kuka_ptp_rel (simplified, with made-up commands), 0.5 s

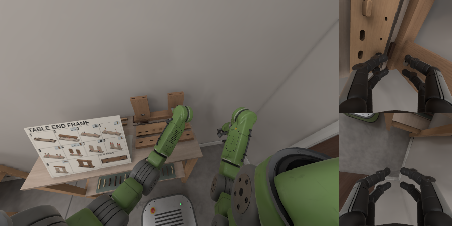R joints 35 -28 70 76 127 139 78, 401 -421 914, 14 -10 -99, 96 25 11, 20, tips 19 -18 147, 18 18 146, -18 18 147, -18 -18 147. L joints -43 16 36 61 129 95 29, 606 -159 951, 63 -8 -77, 75 32 58, 36, tips 19 27 147, 18 -25 147, -18 -24 147, -18 24 147. Torso joints 711. Base. Camera 110 -15 1556, 65 -11 -75, -17 -98 0

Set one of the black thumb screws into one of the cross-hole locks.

R: PTP_REL {A1 -0.15, A2 -0.33, A3 0.19, A4 0.28, A5 -0.17, A6 0.13, A7 0.02}
R: GRIP(19.7)
L: PTP_REL {A1 3.43, A2 30.93, A3 -17.76, A4 -24.47, A5 17.77, A6 4.99, A7 19.54}
L: GRIP(28.8)
L: SET_thumb({thumb_x 0.0, thumb_y -3.5, thumb_z 0.1})
L: SET_index({index_x 0.0, index_y 1.7, index_z -0.3})
L: SET_middle({middle_x 0.0, middle_y 1.5, middle_z -0.2})
L: SET_ring({ring_x 0.0, ring_y -0.1, ring_z -0.3})
